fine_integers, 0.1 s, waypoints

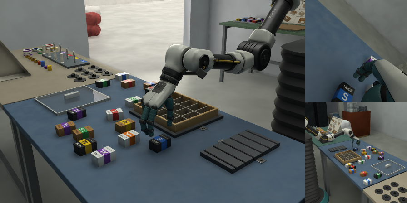R 648 -222 72, 0 0 -100, 100 4 0, 70, tips 15 4 125, 23 89 126, 6 89 126, -10 40 66, -22 39 60. Base. Camera 1205 412 499, -60 -71 -38, -76 65 -2
64791,-22228,7244,-21709,-22678,24,6975,1482,436,12462,2348,8886,12554,628,8935,12551,-1005,4009,6624,-2168,3905,5967,0,0,0

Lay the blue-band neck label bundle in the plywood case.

64737,-22238,7303,-21710,-22681,-24,6927,1487,444,12464,2288,8976,12552,520,8779,12550,-1013,4030,6596,-2128,3904,6000,5,-72,1
